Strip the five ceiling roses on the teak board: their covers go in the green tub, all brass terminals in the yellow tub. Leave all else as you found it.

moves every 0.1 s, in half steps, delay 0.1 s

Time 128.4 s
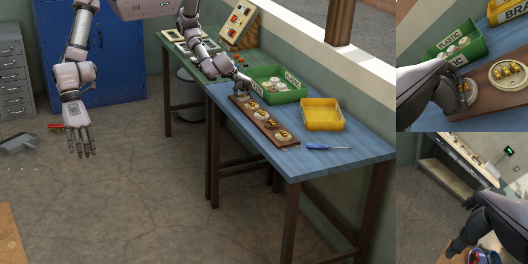C530 R410702585500600500542500409096t515488623i526605624m505606625r484606622l460602603e381683680 L552755775501600500416501446003t515467607i522443608m505457571r489460562l473462557e488686828

L500488500i499520487m500500497r500500497l500500498
L500482500m500500497l500499498
L500470500500506500500i498521485m500500497r500499497l500499498
L501464502500512500500
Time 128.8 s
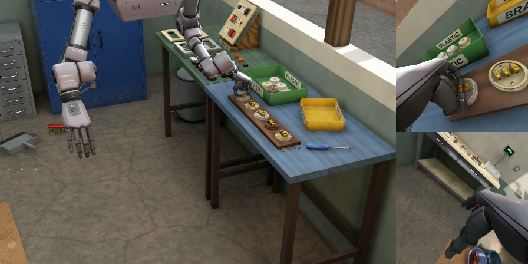C530 R410701585500600500542500409096t515488623i526605624m505606625r484606622l460602603e381683680 L552753775500600500416500446001t513466608i522442610m505456567r489460559l473462554e488685828

L505454498498514501500m500499498l500499498
L515446489498514501500m500499498r500499499
L542456471500514500500
L569470452500514500500
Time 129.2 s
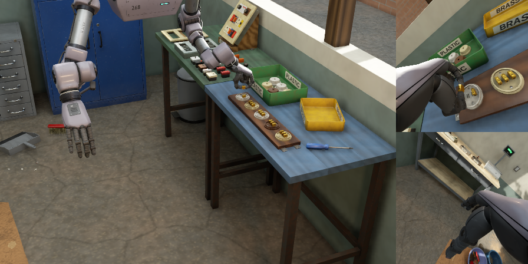C530 R410702585500600500542500409096t515488623i526605624m505606625r484606622l460602603e381683680 L553744774500600499411499454001t512466607i522443610m505456564r488459557l472460552e491682833

L591484438500512500500
L597494433502508499500
L600500430502510499500
L598500431500512500500
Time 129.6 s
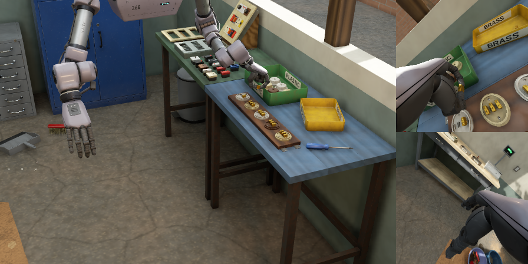C530 R410702585500600500542500409096t515488623i526605624m505606625r484606622l460602603e381683680 L571740762500600500408500462001t512466607i522443610m505455563r488458556l472460551e513686827

L599500432500514500500
L601498432500514500500t508481490r500499499l500499499
L598500431499514498500
L600500430499514498500
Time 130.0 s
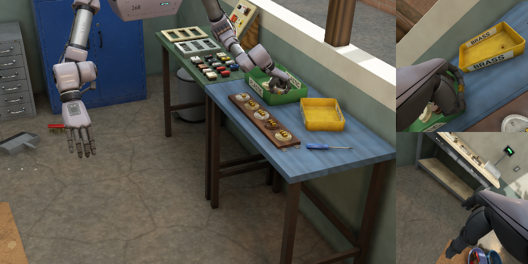C530 R410702585500600500542500409096t515488623i526605624m505606625r484606622l460602603e381683680 L595740745499600501404499472002t513466607i522442610m505455563r488457556l472460551e534689809

L597500431499514498500
L600500430497516499500
L598502431499516498500
L599502432499516498500
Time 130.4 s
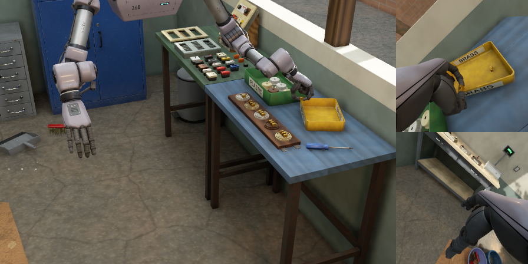C530 R410701585500600500542500409096t515488623i526605624m505606625r484606622l460602603e381683680 L614740732499600500402499481002t513466607i522442610m505455563r488457555l472459551e542689795

L596510430499522498500
L586522436499528498500
L558548457499526498500
L524570481499518498500
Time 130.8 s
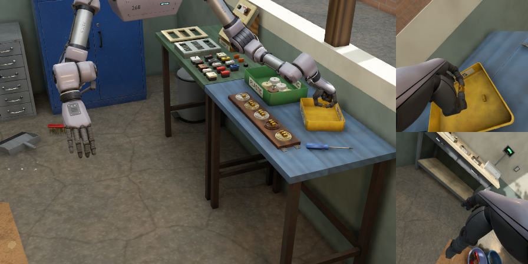C530 R410701585500600500542500409096t515488623i526605624m505606625r484606622l460602603e381683680 L635742718499600500400499497002t513466607i522442610m505455563r488457555l472459551e550686772

L502574495499510498500
L497560497t508481490i499521484
L497542499
L497526499
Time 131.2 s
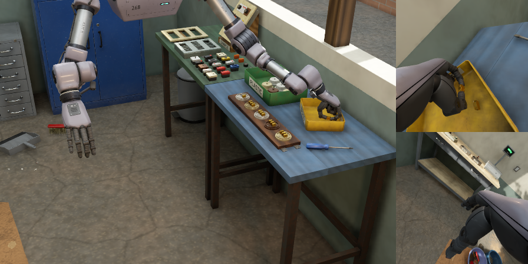C530 R410702585500600500542500409096t515488623i526605624m505606625r484606622l460602603e381683680 L639755716499600500400499506002t514466607i522442610m505455563r488457555l472459551e550684762

L498514501
hold
L500500500
hold
